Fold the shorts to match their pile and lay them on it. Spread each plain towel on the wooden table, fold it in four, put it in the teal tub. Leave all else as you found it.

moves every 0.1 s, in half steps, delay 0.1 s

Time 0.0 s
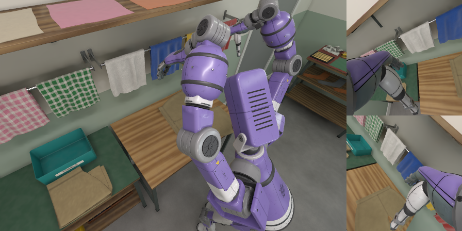C548 R571597443500600500413500549096t515488623i521606624m504606625r487607622e641605427 L511593381500600500588500452096t515512623i521394624m504394625r487393622e525595314

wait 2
L500504507504502498500
L504508516506504494500
L507512527510504490500
L513518538516506484500e485512503
L518522545519508479500e479514500
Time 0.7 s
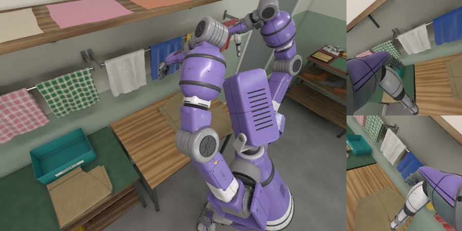C548 R571597443500600500413500549096t515488623i521606624m504606625r487607622e641605427 L512595385504600505586498450096t515512623i521394624m504394625r487393622e523597315

L524522551523510472500e474518501
L531522557527510465500e468524503
L539522560530510457500e466530503
L551518560531508446500e462536501
L558510555532508437500e460540502
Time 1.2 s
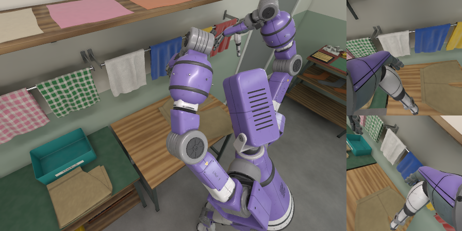C548 R571597443500600500413500549096t515488623i521606624m504606625r487607622e641605427 L521600400534591525579487440096t515512623i521394624m504394625r487393622e516602316

L564498549531506426500e458544501
L564484542528504417500e457550498
L560470532525502406500e456554500
L549456519519502395500e454560499
L532446509511502386500e456566496
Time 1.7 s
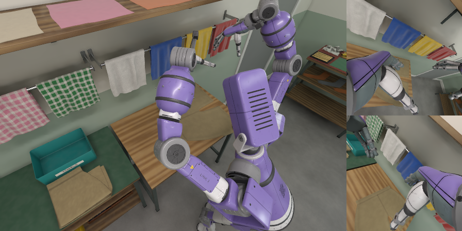C548 R571597443500600500413500549096t515488623i521606624m504606625r487607622e641605427 L540596413584536541554454430096t515512623i521394624m504394625r487393622e505614317

L509438501504502377500e459570495
L481436493496504371500e460578493
L451440488489508367500e465576493
L424454488483510361500
L397476491476514354500
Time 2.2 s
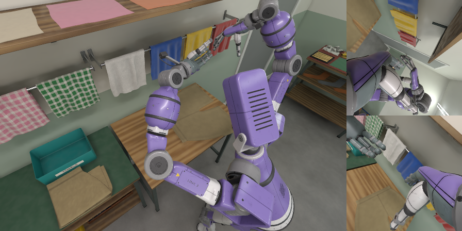C548 R571597443500600500413500549096t515488623i521606624m504606625r487607622e641605427 L539576413567438540479432430096t515512623i521394624m504394625r487393622e495633315

L374506494472518352500
L368538497471520354500
L366572501471522351500
L378604503470522356500
L390636503468520356500
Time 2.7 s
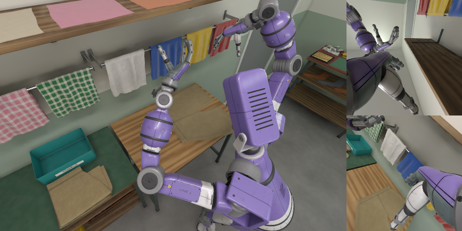C548 R571597443500600500413500549096t515488623i521606624m504606625r487607622e641605427 L503580413465428560413502451096t515512623i521394624m504394625r487393622e489656311

L414656501469516362500e500576472
L436672495471512367500e504572472
L457682487469506374500e508570470
L475678476468496387500e511560469
L485678466465488397500e513554470
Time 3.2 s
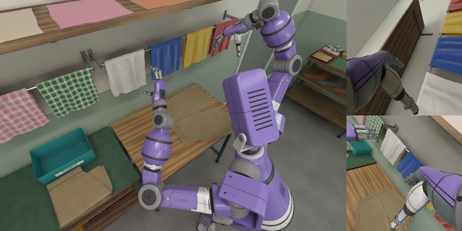C548 R571597443500600500413500549096t515488623i521606624m504606625r487607622e641605427 L480627413439524576465578447096t515512623i521394624m504394625r487393622e489677303

L492668458465482408500e512544472
L494654450465474420500
L494636443464470435500
L492626438463466444500
L489606436467464458500
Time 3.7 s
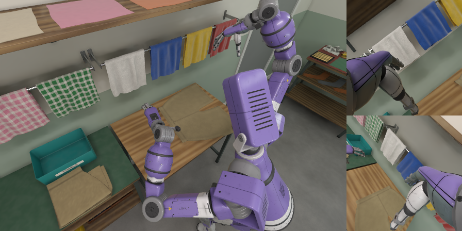C548 R571597443500600500413500549096t515488623i521606624m504606625r487607622e640605427 L479674399474583549539555427096t515512623i521394624m504394625r487393622e493689295

L487594435467464465500
L488578437469466473500
L489570438471466478500
L491554444475470483500
L491544451479474488500
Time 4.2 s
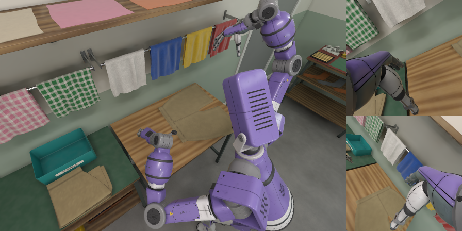C548 R571597443500600500413500549096t515488623i521606624m504606625r487607622e640605427 L477700380492598517575517436096t515512623i521394624m504394625r487393622e495694291

L494534459483478490500
L496526467486484492500
L496518475489488496500
L497510485494492499500
L500504496
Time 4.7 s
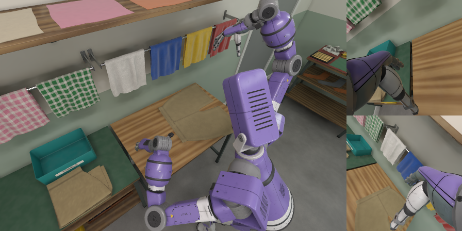C548 R571597443500600500413500549096t515488623i521606624m504606625r487607622e640605427 L475709369500600501587501450096t515512623i521394624m504394625r487393622e495694288

L501502498498500499500
L500500500
L499498502500500500500
hold
hold
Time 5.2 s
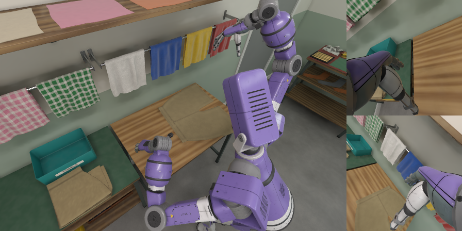C548 R571597443500600500413500549096t515488623i521606624m504606625r487607622e640605427 L475709368500600500587500451096t515512623i521394624m504394625r487393622e495694288

R495514501m500499500r500499500
R487530502t500502501i500498501m500498500r500498500
R481546505t500506502i500497501
R473560507t500502501i500498501m500498500r500498500
R467574509t500505501i500496501m500498500r500498500
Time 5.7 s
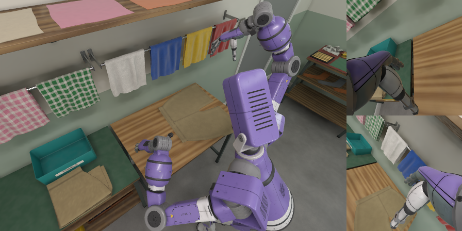C548 R568605443500600500413500549096t515491624i521603625m504605625r488605622e642608429 L475709368500600500587500451096t515512623i521394624m504394625r487393622e495694288

R465580508t500501500i500497500m500497500r500498500
R465582508t500504501i500501500m500499500r500498500
R465580508t500512502i500499500m500497500r500497500
R465580508t500501500i500502499m500497500r500497500
R464584507t500499499m500495500r500496500
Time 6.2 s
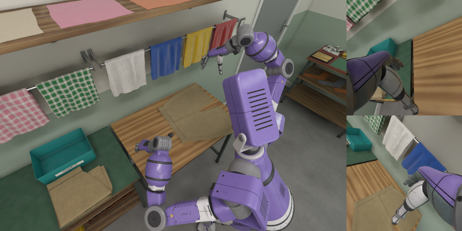C548 R558627446500600500413500549084t515499626i521596627m504601625r488601622e643617437 L475709368500600500587500451096t515512623i521394624m504394625r487393622e495694288

R464582507m500497500
R465582508m500496500r500497500
R465582508t500501499m500498500
R465582508t500503500i500502498m500497500r500497500
R465580508t500509501i500503499m500497500
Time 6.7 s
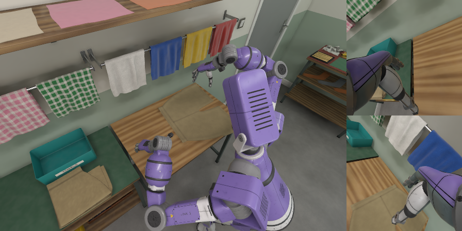C548 R548649448500600500413500549083t515498624i521595627m504596625r488596622e641625443 L475709368500600500587500451096t515512623i521394624m504394625r487393622e495694288

R464582507t500502500i500506498m500498500
R465582508t500501500i500500499m500498500r500498500
R465582508t500501499i500494499m500497500r500496500
R464580509t500502500i500498500m500499500r500497500
R465580508t500514500i500495501m500495500r500497500
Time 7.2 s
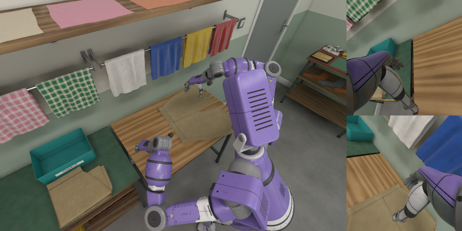C548 R539672450500600500413500549075t515503624i521594625m504591625r488592622e636628446 L475709368500600500587500451096t515512623i521394624m504394625r487393622e495694288

R464582507t500502500i500495500m500497500r500497500
R465580508t500501500i500493500m500496500r500496500e458506513
R464582509t500502500i500501500
R464580509t501514499i500498501m500496500r500498500
R467574509t500500499i500497500m500498500r500498500
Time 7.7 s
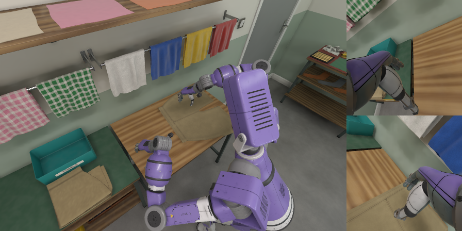C548 R529694452501600500413501548064t515510625i521591626m504587625r488587622e625628449 L475709368500600500587500451096t515512623i521394624m504394625r487393622e495694288

R471568506t500496500m500498500r500498500
R476552505i500496499
R484534504
R491518504
hold
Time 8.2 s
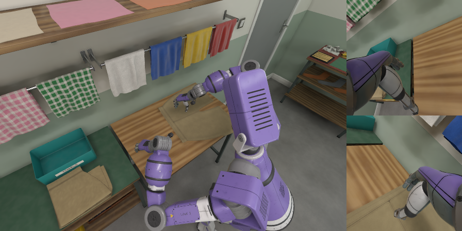C548 R523709453500600500413500549060t515509625i521584625m504584625r488585622e613630451 L475709368500600500587500451096t515512623i521394624m504394625r487393622e495694288

hold
hold
B501499499
B504495495
B507490489
B511484483
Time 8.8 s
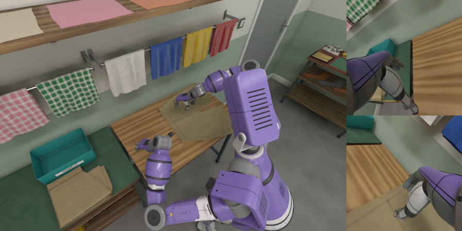C548 R524709455500600500413500550060t515509625i521584625m504584625r488585622e613630452 L475709371500600500587500450096t515512623i521394624m504394625r487393622e495695290

B515479477
B518475473
B520471469
B522468466
L502500501 B523466463
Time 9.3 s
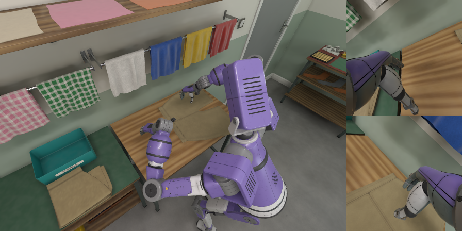C548 R535709479500600500419500558060t515509625i521584625m504584625r488585622e623630465 L479709400500600500581500442096t515512623i521394624m504394625r487393622e490695315

B524465462
B525463460
R500500500 B525463460
B525464461
B524465463
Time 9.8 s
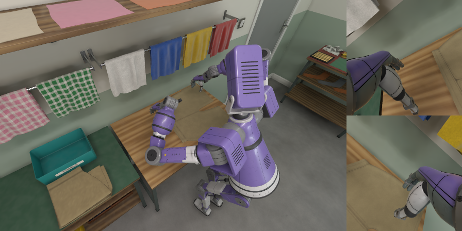C548 R557709512500600500428500569060t515509625i521584625m504584625r488585622e642630484 L490709441500600500572500431096t515512623i521394624m504394625r487393622e488695355

B522468466
B519472469
B517476473
B514480479
B511485484
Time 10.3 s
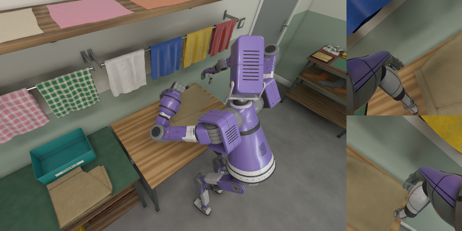C548 R578709535500600500437500577060t515509625i521584625m504584625r488585622e660630498 L503709473500600500563500423096t515512623i521394624m504394625r487393622e491695389

B507491489
B503496495
hold
hold
hold
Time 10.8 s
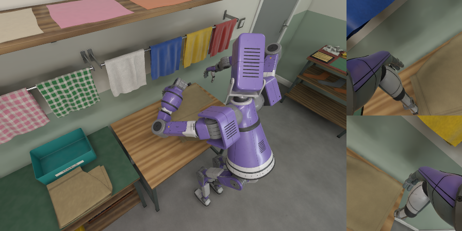C548 R583709539500600500439500579060t515509625i521584625m504584625r488585622e665630502 L506709479500600500561500421096t515512623i521394624m504394625r487393622e493695399

hold
R494508506 L497508505t500499500i500501500m500501500r500501500
R488516514500502500500 L493516508500502500500t500494502i500503501m500502500r500504500
R479524520500504500500 L489526515500504500500t500499500i500501500m500502500r500502500
R472532528500504500500 L486532520500504500500t500491502i500506502m500502500r500505500
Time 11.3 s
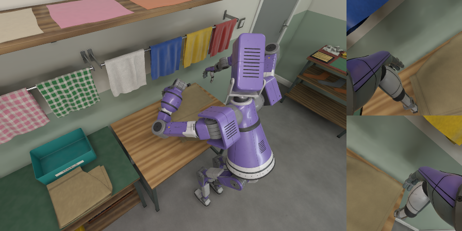C548 R581711541500600500440500580060t515509625i521584625m504584625r488585622e662631503 L505711481500600500560500420096t515509624i521396625m504395625r488396622e493695398

R465538533500504500500 L483538525500504500500t500479503i500513503m500505501r500504500
R463540536500504500500 L479540527500504500500t500495500i500506500m500505500r500504500
R462540538502504501500 L479540527500504500500m500504500r500504500
R461540540502504501500 L480540526502504501500t500505498i500498498m500504499r500505500
R462540538502506501500e452540519 L482542527502506501500t500500499i500502500m500505500r500505500
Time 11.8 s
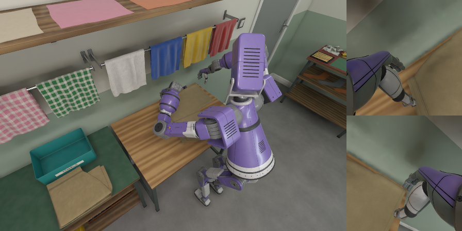C548 R571722551500600500443500582060t515509625i521584625m504584625r488585622e648634509 L500722488500600499557499418083t515501625i521404626m504401625r488402622e495698399

R463540536e455548518 L482542527t500496500i500505500m500505500r500505500
R466544536500504500500e455544513 L483542525500504500500t500496500i500505500m500505500r500505500
R469546533500506500500e455544511 L483544522500506500500t500494500i500504500m500505500r500505500e505506503
R471544530502506501500e459542506 L484544520503506499500i500505500m500505500r500505500
R475548527502504501500 L487548518t500495500i500505500m500505500r500505500
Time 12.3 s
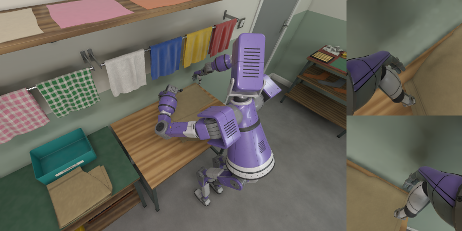C548 R562734560501600499447501585060t515509625i521584625m504584625r488585622e634645513 L495734495500600499553499415070t515495624i521411625m504409625r488410622e497700401

R480550526502504501500 L492552514502504501500i500504500m500505500r500504500
R484550520 L493552512t500495500m500501500
R488554516e477552500 L495554509t500484499i500508500m500504500
R492550514e491558499 L496550507500500500500t500497500i500502500m500501500
R497540510e498550499 L497538505t500505500i500498500m500502500
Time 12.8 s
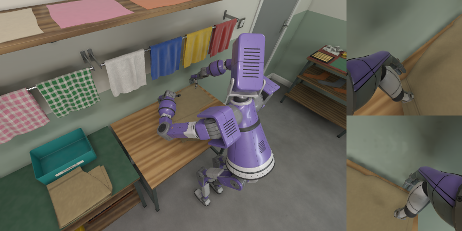C548 R557748566500600500449500586060t515509625i521584625m504584625r488585622e624657513 L493748498500600500551500414051t515483624i521419626m504415625r488415622e500705401

R499528506e500540500 L498528503i500496500
R498516503e498520499 L500516500
R499504502
L500500500
hold
